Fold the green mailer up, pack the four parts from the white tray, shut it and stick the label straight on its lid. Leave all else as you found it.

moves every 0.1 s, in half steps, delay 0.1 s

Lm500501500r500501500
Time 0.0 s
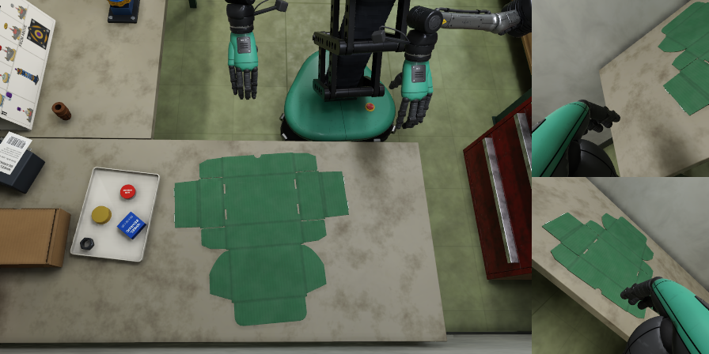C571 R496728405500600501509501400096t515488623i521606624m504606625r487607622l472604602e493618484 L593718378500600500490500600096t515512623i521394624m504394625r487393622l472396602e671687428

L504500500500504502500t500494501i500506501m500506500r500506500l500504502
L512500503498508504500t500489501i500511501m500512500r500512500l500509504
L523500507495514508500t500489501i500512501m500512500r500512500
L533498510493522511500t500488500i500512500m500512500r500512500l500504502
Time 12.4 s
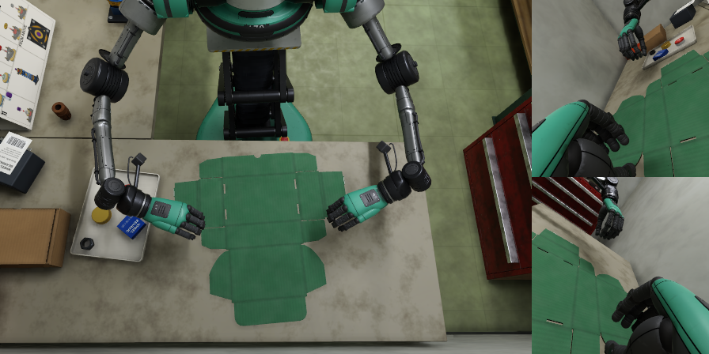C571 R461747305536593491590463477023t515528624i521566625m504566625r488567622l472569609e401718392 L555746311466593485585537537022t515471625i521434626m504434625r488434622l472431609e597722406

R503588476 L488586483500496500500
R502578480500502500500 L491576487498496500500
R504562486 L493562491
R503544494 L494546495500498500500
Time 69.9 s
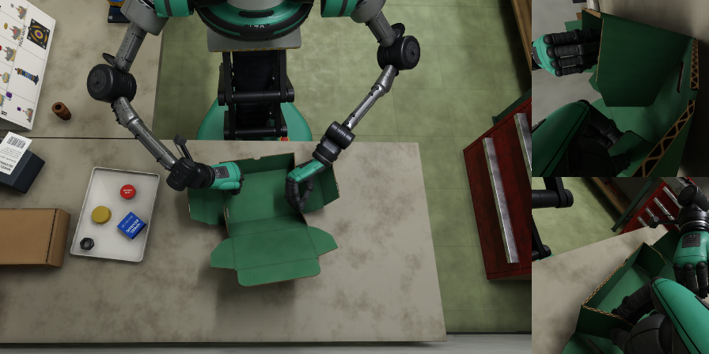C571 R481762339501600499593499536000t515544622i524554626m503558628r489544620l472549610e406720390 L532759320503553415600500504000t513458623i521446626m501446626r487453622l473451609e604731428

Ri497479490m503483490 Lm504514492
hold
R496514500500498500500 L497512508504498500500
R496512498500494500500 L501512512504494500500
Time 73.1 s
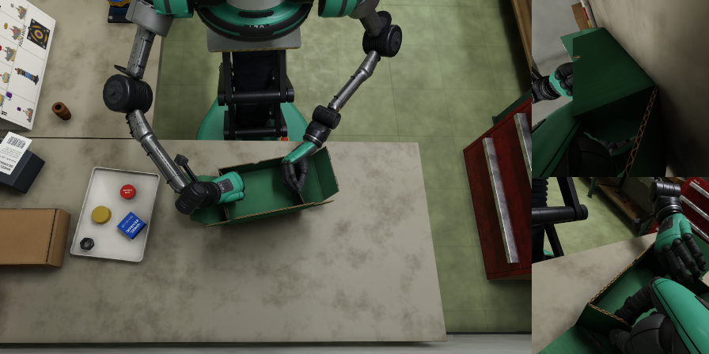C571 R481765336493599515588499548000t515543623i521554626m506556627r489544619l472549610e418718381 L531762333513537408599500514000t515459624i524447626m504447626r487454620l473451609e597741447

L500520504
hold
L499524506506498501500
L499528510504498500500
R498510500 L499530510
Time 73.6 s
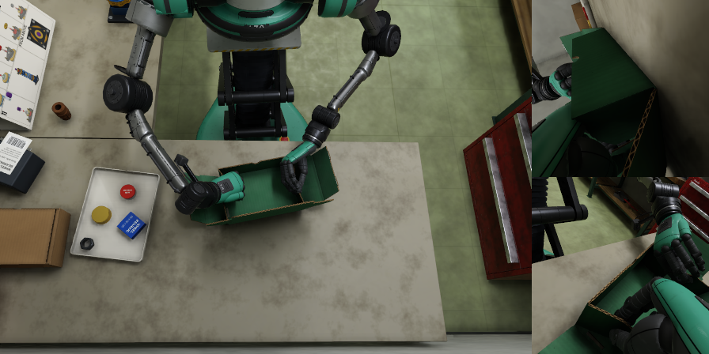C571 R481765336493599515588499548000t515543623i521554626m506556627r489544619l472549610e418718381 L531762333514535407599500515000t515459624i524447626m504447626r487454620l473451609e596741448

L499530508506498499500
L499530508
hold
hold
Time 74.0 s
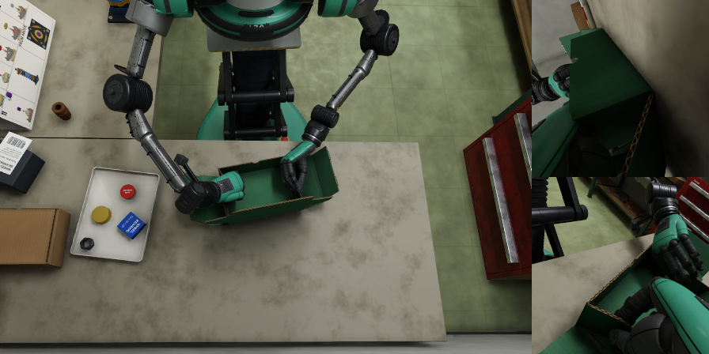C571 R481765336493599515588499548000t515543623i521554626m506556627r489544619l472549610e418718381 L531762333514535407599500515000t515459624i524447626m504447626r487454620l473451609e595742449

L499530508510498501500
L499532508514498502500
L499534508516498502500
L499536508518498502500
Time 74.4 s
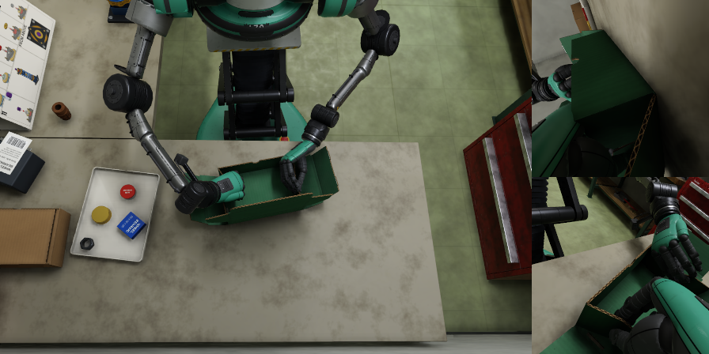C571 R481765336493599515588499548000t515543623i521554626m506556627r489544619l472549610e418718381 L530762334514537408599500515000t515459624i524447626m504447626r487454620l473451609e596742449

hold
L502534504514498502500
hold
hold
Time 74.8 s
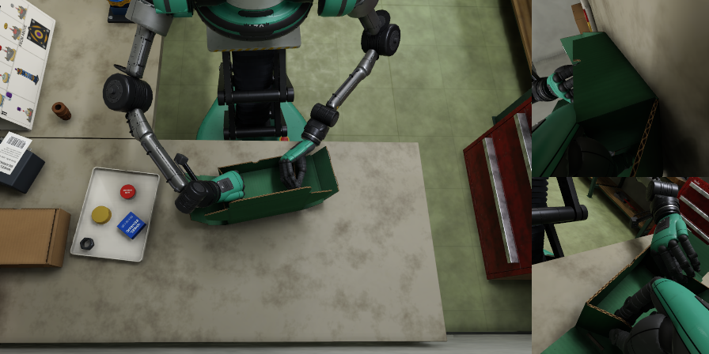C571 R481764336493599515588499548000t516543623i521554626m506556627r489544619l472549610e418718381 L530763335514540409599500515000t516459624i524447626m504448626r487454620l473451609e596741448

R498516496
hold
R498518496 L502534502510498501500
L502534502506498501500
R498518496t505529484i498481491m499485492 L502536502506500499500
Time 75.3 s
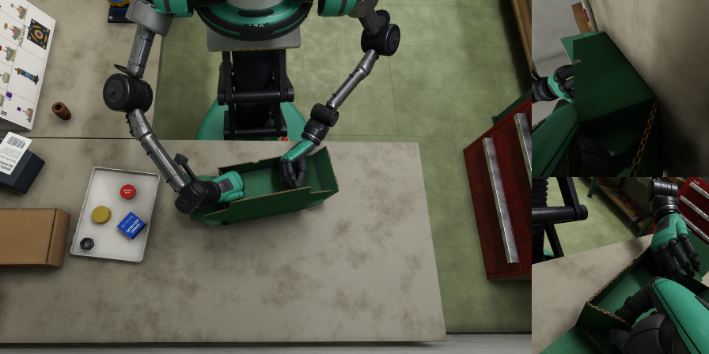C571 R481765336493599515588499548000t516543623i521554626m506556627r489544619l472549610e418718381 L530763335514540409599501515000t516459624i524447626m504448626r487454620l473451609e596741449

L502536504506500499500
Ri497482492 L502536504506498499500
Rt504529484i496485493m500486493
Ri494487495
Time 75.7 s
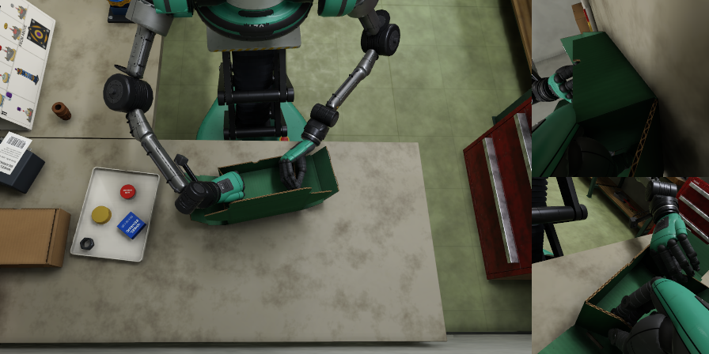C571 R481765335493599514588499548000t518542623i528553626m504555627r489544619l472549610e418718381 L530763335514539409599501515000t516459624i524447626m504448626r487454620l473451609e596741449

Ri492490496m501487493
Ri495485494m502487494
Rt503526487m502488494
Rt501512495i498492497m500494497
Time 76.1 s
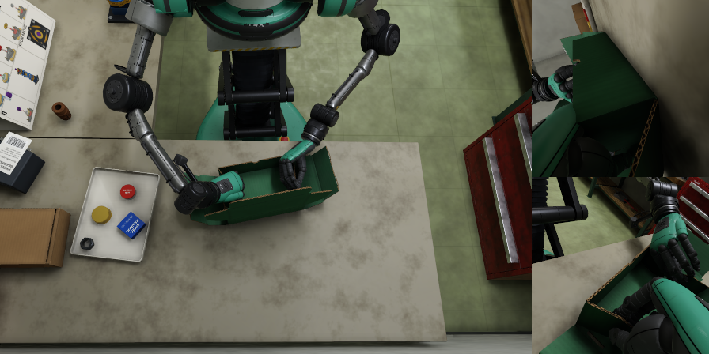C571 R480765336493599515588499548000t516544623i524555626m503556627r489544619l472549610e418718381 L530763335514539409599501515000t516459624i524447626m504448626r487454620l473451609e596741449

Rt500499500i499500500m499500500
Rt500499500i499501500m499501500r500501500l500501500
Rt500499500i500502500m500502500r500502500l500502500
Rt500499500i500502500m500502500r500503500l500503500 L504532500
Rt500497500i500504500m500504500r500505500l500505500
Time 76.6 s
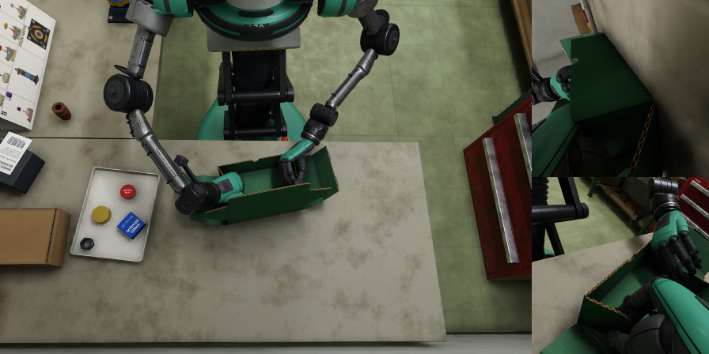C571 R480766336492599515588500548001t516541623i524556627m502558627r489544619l472550609e418719381 L530763335514539409599500515000t516459624i524447626m504448626r487454620l473451609e596742449

Rt499488500i499510499m501508499r499516502l499514500
Rt499487501i498509499r500513501
Ri498506499l500512500
Rt500496501r499509501l501507500
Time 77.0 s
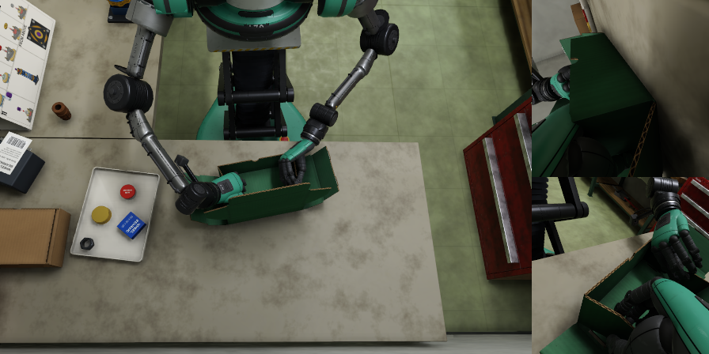C571 R480767336492599514588500547018t516532623i523564626m503565626r488557621l472561610e418719381 L530763335514539409599500516000t516459624i524447626m504448626r487454620l473451609e596742450

Ri499500500m501500500r499507501
hold
R500494496500502500500m501499499
R500482498496508498500
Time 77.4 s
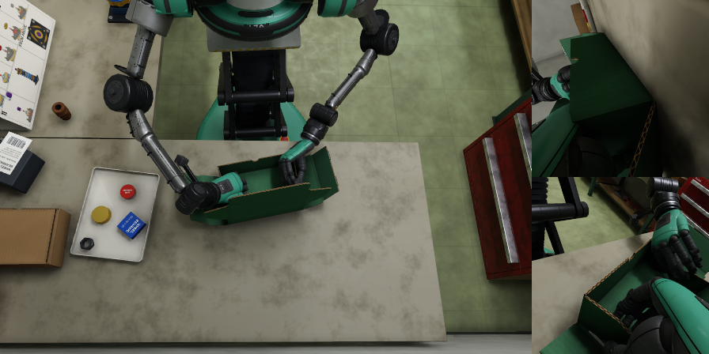C571 R480767336492599514588500547024t515528624i521566626m504566626r487566621l473568610e418719381 L530763335514539409599500516000t516459624i524447626m504448626r487454620l473451609e595742450

R500464498492516497500e467490510
R500450500488522497500e454486515
R498438500487526495500
R494436499485526492500
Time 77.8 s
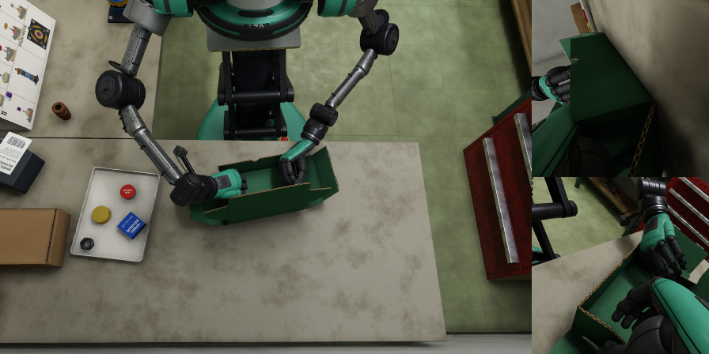C571 R481759335495599509592501538023t516528624i521566626m504565625r487566621l473568610e412717383 L530763335514539409599500516000t516459624i524447626m504448626r487454620l473451609e595742450

R481440492483524488500
R462452484482518484500
R440464475482512480500
R425474470480506478500
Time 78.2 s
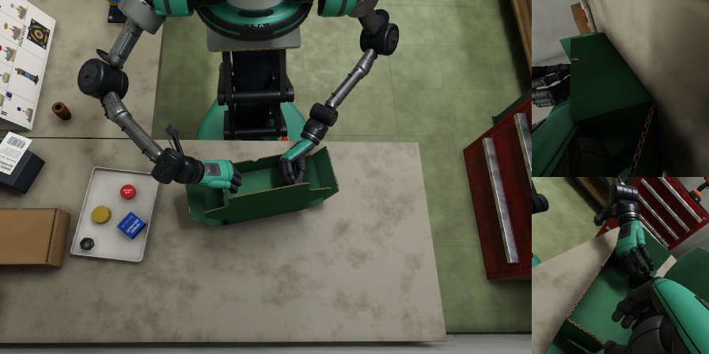C571 R477746334504600496597497522023t516528624i521566626m504565625r487566621l473568610e401714390 L530763335514539409599500516000t516459624i524447626m504448626r487454620l473451609e595742450

R417478467479504476500
R415480467477504475500
R417484469481504476500
R421492469486502478500e472490535
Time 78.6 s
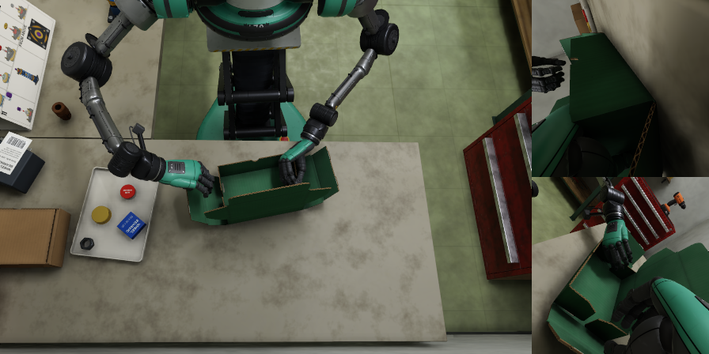C571 R460741328521596480597483520023t516528624i521566626m504565625r487566621l473568610e390713401 L530763335514539409599500515000t516459624i524447626m504448626r487454620l473451609e595742450

R430508474492502481500
R442524480498500484500
R463542488501500488500
R481550492501500492500
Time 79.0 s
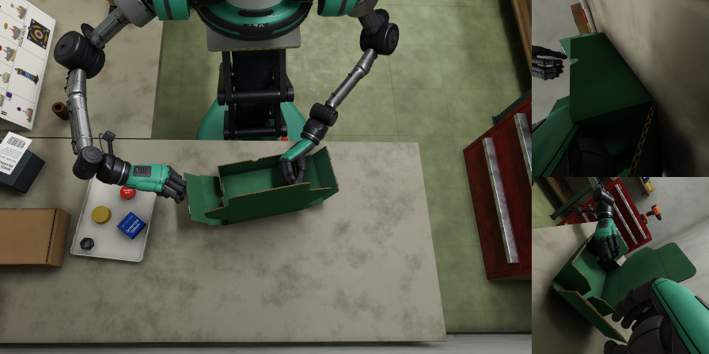C571 R446741323535590473593470520023t516528624i521566626m504565625r487566621l473568610e386712407 L530763335514539409599500516000t516459624i524447626m504448626r487454620l473451609e595742450

R494546495502500496500
R500534496502500498500
R500520496
hold
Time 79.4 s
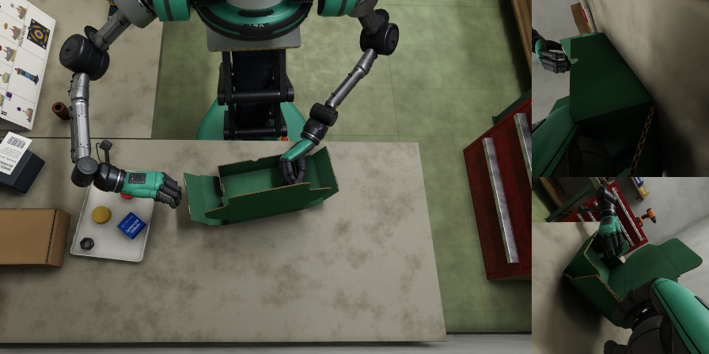C571 R443749322539588473592466520023t516528624i521566626m504565625r487566621l473568610e387716407 L530763335514539409599500516000t516459624i524447626m504448626r487454620l473451609e595742450

hold
R502502498
hold
R504504498500500498500t499496500i500504500m500504500r500504500l500504500
R510510501503500492500t499491500i500509500m500510500r500510500l500510500
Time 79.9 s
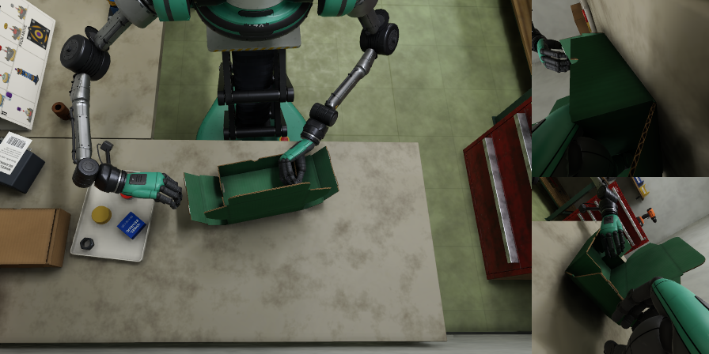C571 R443750322539588473592466520023t516528624i521566626m504565625r487566621l473568610e387716407 L530763335514539409599500516000t516459624i524447626m504448626r487454620l473451609e595742450

R520518504504500486500t500490500i500509500m500510500r500510500
R531520507505500476500t500493500
R539518508507500469500
R547516509510500465500i500501500m500502501
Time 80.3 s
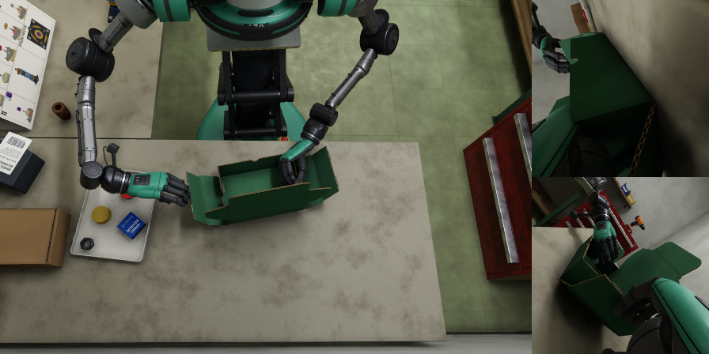C571 R448753324550583475586453519042t515518624i521575626m504575625r487576622l473578610e389719408 L530763335514539409599500516000t516459624i524447626m504448626r487454620l473451609e595742450

R551512510510500467500e524534505
R551512510507500471500e524530505
R551508508505500474500e524528505
R549506507504500480500
